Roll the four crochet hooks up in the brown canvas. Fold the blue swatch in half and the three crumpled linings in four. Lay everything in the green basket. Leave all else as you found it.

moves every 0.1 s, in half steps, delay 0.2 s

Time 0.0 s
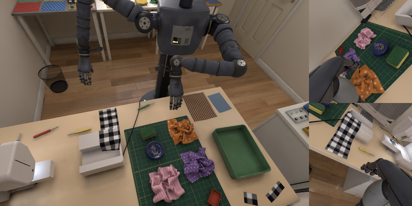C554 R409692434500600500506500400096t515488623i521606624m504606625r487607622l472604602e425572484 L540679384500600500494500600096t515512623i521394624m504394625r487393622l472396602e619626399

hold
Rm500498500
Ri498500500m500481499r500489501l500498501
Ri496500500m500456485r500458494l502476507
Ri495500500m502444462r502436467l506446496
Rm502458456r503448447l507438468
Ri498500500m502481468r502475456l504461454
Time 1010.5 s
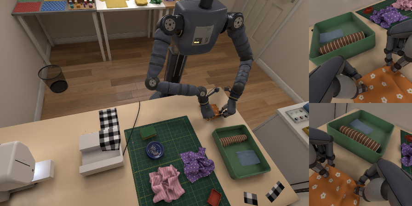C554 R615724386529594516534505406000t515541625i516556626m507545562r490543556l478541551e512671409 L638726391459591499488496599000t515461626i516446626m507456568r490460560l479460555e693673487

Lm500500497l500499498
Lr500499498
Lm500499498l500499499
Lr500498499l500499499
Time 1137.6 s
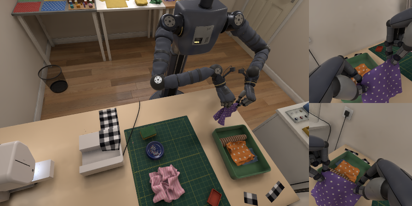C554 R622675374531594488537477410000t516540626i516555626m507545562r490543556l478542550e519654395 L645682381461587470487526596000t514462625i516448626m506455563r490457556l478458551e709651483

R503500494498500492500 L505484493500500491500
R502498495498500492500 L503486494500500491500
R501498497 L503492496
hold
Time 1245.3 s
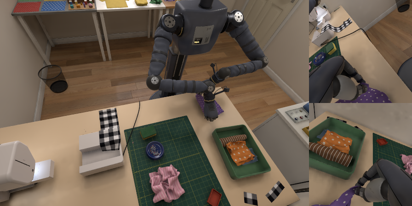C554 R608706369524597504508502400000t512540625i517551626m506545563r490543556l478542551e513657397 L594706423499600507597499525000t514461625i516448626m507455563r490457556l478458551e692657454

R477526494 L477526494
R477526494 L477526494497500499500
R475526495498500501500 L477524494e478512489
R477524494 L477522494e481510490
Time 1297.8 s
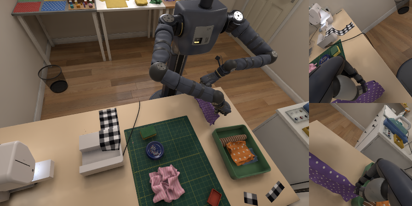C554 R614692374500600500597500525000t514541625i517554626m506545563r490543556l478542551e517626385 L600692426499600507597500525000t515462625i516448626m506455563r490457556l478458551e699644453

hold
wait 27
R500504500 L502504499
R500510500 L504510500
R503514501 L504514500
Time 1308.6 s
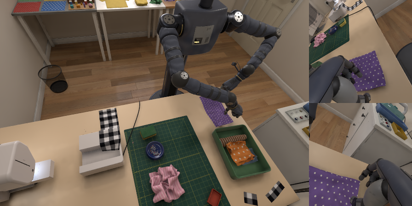C554 R646711385501600506600499498025t515519624i515575625m507543574r490540566l479539560e547642390 L649712435497600504587501549025t515481624i515426626m506456574r490460566l479461560e718629497

R458492502505518502500 L515490490503482501500
R462492502504518500500 L512494489504480503500
R465496502504520500500e463494494 L511496487504480503500
R471498504504520500500 L508496489504482503500
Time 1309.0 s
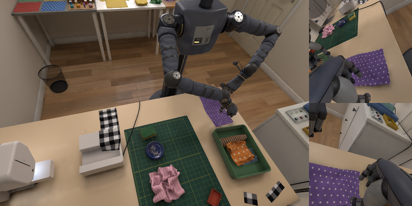C554 R636708385502600509598500482025t515519624i515575625m507543574r490540566l479539560e534640388 L652709433494600506578501563025t515481624i515426626m506456574r490460566l479461560e718627500

R473500505504520498500 L505496488504482503500
R472500508505520497500 L505498488502480504500
R472500508505518497500 L504498487502480504500
R472500508505518497500 L504498487502482504500
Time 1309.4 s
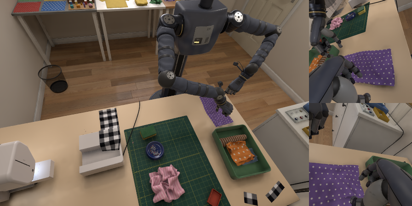C554 R630708386505599512594499467025t515519624i515575625m507543574r490540566l479539560e527641388 L654709430491599507568501573025t515481624i515426626m506456574r490460566l479461560e718627501

R473500509504520498500 L504498487502482504500
R474502511504520498500 L504498487503480505500
R476500510505520497500 L504498487503480505500
R474500511505520497500 L506498486500482504500
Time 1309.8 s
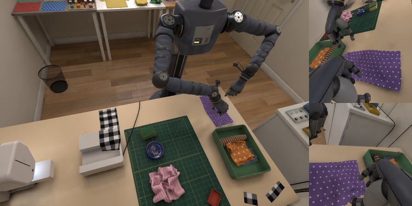C554 R625708389509599514589499454025t515519624i515575625m507543574r490540566l479539560e520644390 L654708427487599508557501582025t515481624i515426626m506456574r490460566l479461560e718628501

R474500511504518498500 L505498484500482504500
R475502513504518498500 L505500484502480504500
R475500513505520497500 L505500484502480504500
R476500515504520495500 L505498484502482504500
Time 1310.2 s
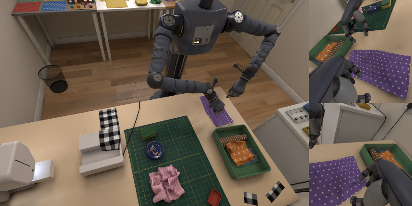C554 R619708391513598516581499442025t515519624i515575625m507543574r490540566l479539560e513648393 L655708424482598506544502590025t515481624i515426626m506456574r490460566l479461560e718628501

R477500516503520496500 L505498484503482505500
R478500518504520498500e480512513 L505500484503480505500
R479500516505518497500 L507500483502480504500
R480502517505518497500 L506498481502482504500
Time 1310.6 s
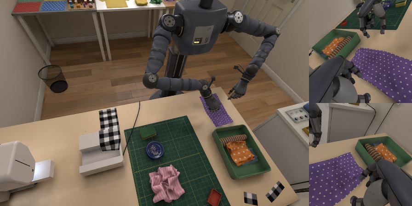C554 R615708395518597516571498430025t515519624i515575625m507543574r490540566l479539560e508652396 L656708420478597506531502595025t515481624i515426626m506456574r490460566l479461560e718630500

R481502519505518497500 L506498481502482504500
R483500515504518498500 L505500484502484504500
R487500514504514498500 L502500487502486504500
R490500512502510499500 L503500489499490503500
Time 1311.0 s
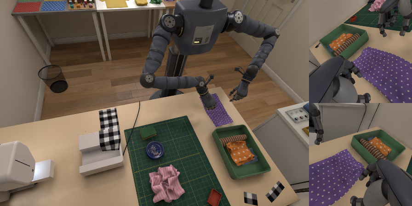C554 R611708398522596517561500421025t515519624i515575625m507543574r490540566l479539560e504656400 L657708416475597504518501598025t515481624i515426626m506456574r490460566l479461560e717631499

R493500508500506500500 L503500494500494500500
L502500499500496500500
hold
L500500500
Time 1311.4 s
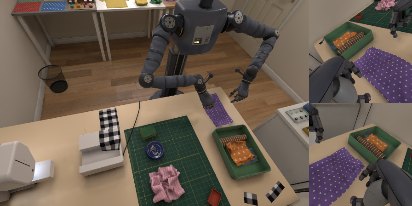C554 R609708400524596516557500418025t515519624i515575625m507543574r490540566l479539560e503657401 L658708415473596503513501599025t515481624i515426626m506456574r490460566l479461560e717632499

hold
R500500500502500499500 Lt500496500i500504500
R500500500502502499500 L497500499501498502500t500494499i500507499
R500500500501506497500 L494500497501496502500t500496500i500503500
R500502500501508497500 L490502494500492504500t500493499i500507499m500500499r500500499l500500499
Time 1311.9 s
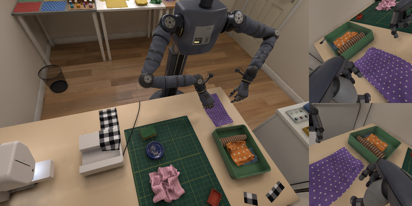C554 R609708400524596517557500418025t515519624i515575625m507543574r490540566l479539560e503657401 L658708415473596502512501599022t515479624i515428626m506456574r490460566l479461560e717632499

R500504500503510496500 L486504491498488505500t500500501i500499500m499500500r500499500l500501500
R502506499503512494500 L484508490499486507500t500501500
R503510501503514494500 L481510490499484507500m500500501r500500501
R504512500503514494500 L481512490499484507500
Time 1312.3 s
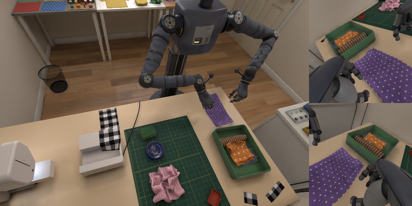C554 R610709400528595517551500414025t515519624i515575625m507543574r490540566l479539560e503660403 L655708413470595500505501600015t515475624i515432625m506456574r490460566l479461559e716635498

R505514502503516492500 L478514489498484510500l500499500e492524489
R505518502501516493500 L478518489498484510500
R506520503502514495500 L477520490499484507500
R508520503503514494500 L477520491499482507500
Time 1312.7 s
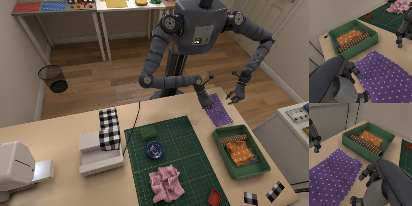C554 R611711400534593515541500409025t515519624i515575625m507543574r490540566l479539560e503665407 L651711411464593496493502600018t515476624i515430625m506456574r490460566l479461560e714641496

R508520503503516492500e507520514 L476522492500482509500
R509524504503516492500e508520516 L476524492500484509500
R509526504503514494500e510522520 L476524492499486507500
R513530502503510496500 L473528491498490505500
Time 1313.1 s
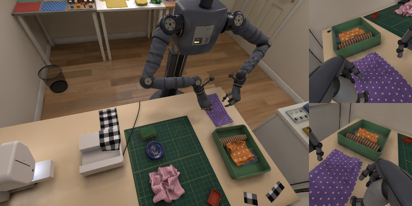C554 R613716400541590513531499405025t515519624i515575625m507543574r490540566l479539560e505669410 L645716409459591491481501598018t515476624i515430625m506456574r490460566l479461560e711649495

R515534503 L469532493
R516532505 L474532493500498500500
R512528505 L478528493
R508520503 L485520497
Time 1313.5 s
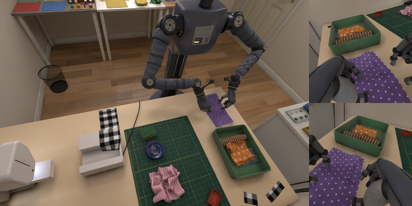C554 R616723401543589512525500403025t515519624i515575625m507543574r490540566l479539560e508674414 L639722407456589488475501597018t515476624i515430625m506456574r490460566l479461560e706657493

R505512502 L492512497
R504506503 L495506498
hold
hold
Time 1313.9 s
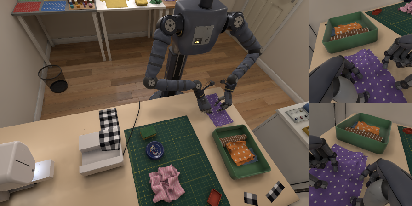C554 R618726402543589512525500403025t515519624i515575625m507543574r490540566l479539560e510675415 L637726406456589488475501597018t515476624i515430625m506456574r490460566l479461560e704661493

hold
R500506500 L500506500
R502516499 L500514500
R503520501 L503512501
R503512501 L503502501
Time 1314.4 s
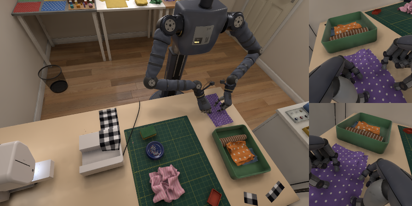C554 R618728402543589512525500403025t515519624i515575625m507543574r490540566l479539560e510676415 L637727406457589488475501597018t515476624i515430625m506456574r490460566l479461560e704661493

R501510502
R500508500t499500500 L499502498
Rt499501500i500499500
Rt499505500i500495500m500500499r500500499l500500499
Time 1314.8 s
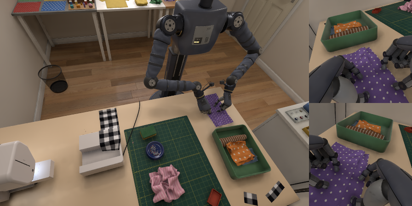C554 R618729402544589512526500403025t516519624i515575625m507543574r490540566l479539560e510676416 L637728406457589488475501597018t515476624i515430625m506456574r490460566l479461560e703661493

Rt500510499i501491499m500500497r500500497l500500497 L500500500
Rt500512498i501489498l501500497
Rt500509499i501494499m500500497r500500497
Rt499504500i500499500m500500497r500500497l501501497
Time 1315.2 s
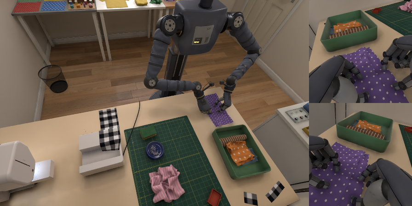C554 R618729402544589512526500403022t516521624i516571625m507543573r490540565l479539559e510676416 L637728406457589488475501597018t515476624i515430625m506456574r490460566l479461560e703661493

Rt498500501i499502501m500500497l500500498
R499506498m500500497r500501498l500501498 L499502498
Rm500500499l500501500 L497504499
Rm500500501r500501500
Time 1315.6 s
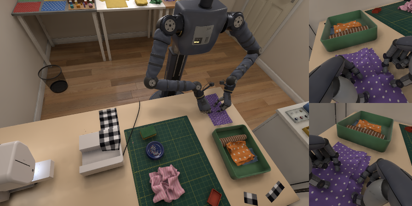C554 R618729402544589512526501403012t517527624i516566624m507543568r490540561l479539555e510676416 L637728406457589488475501597018t515476624i515430625m506456574r490460566l479461560e703662493

Rm500500503r500500501l500500502
Rr500500502 L499504498
Rm500500502l500499502
Rt498499500m500500502r500500502
Rl500500501
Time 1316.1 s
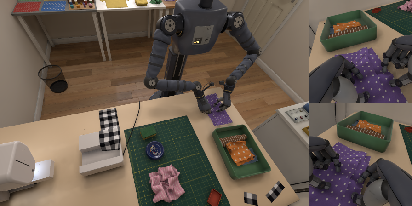C554 R618729402544589512526500403012t517527624i516566625m507543570r490541562l479540556e510676416 L636729406456589488475501597018t515476624i515430625m506456574r490460566l479461560e703662493

Rl500500501 Lt499501501
Ri499502501
Rm499500501r500500501
hold
hold
Ri500502500 L500506500
hold
Lt499502500
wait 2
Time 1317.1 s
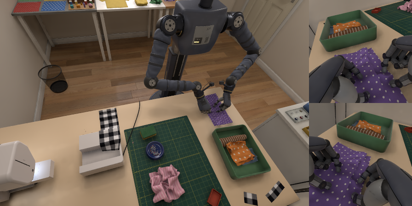C554 R618729402544589512525500403012t517527624i516566625m506543572r490541564l479539558e510676416 L636729406456589488475501597018t515476625i515430625m506456574r490460566l479461560e703662492

L500504500t499495500i499504500
hold
Lt500495500i500504500
Lt499494500i500505500
Lt499495500i500505500
Lt499495500i500505500
